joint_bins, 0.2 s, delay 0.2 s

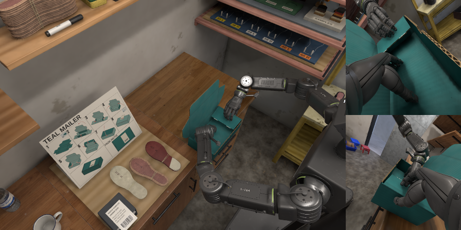R joints 62 46 -72 76 129 -69 -74, 506 -158 981, -16 31 -94, 2 95 31, 37, tips 13 15 104, 18 61 105, 4 68 105, -10 67 102, -23 68 92. L joints 67 25 -85 78 92 -46 -36, 538 -8 922, 2 -4 -100, -19 98 -4, 81, tips 13 12 102, 18 -89 104, 3 -90 105, -11 -90 102, -23 -88 86. Torso joints 802. Base. Camera 221 696 2082, 39 -47 -79, -76 -65 1

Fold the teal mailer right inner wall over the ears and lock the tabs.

135 122 117 127 110 127 147 35 127 125 129 128 129 128 128 128 128 128 129 128 128 128 128 128 128 128 128 128 128 128 233 128 128 128 128 128 128 128 128 128 128 128 128 128 128 128 128 128 128 128
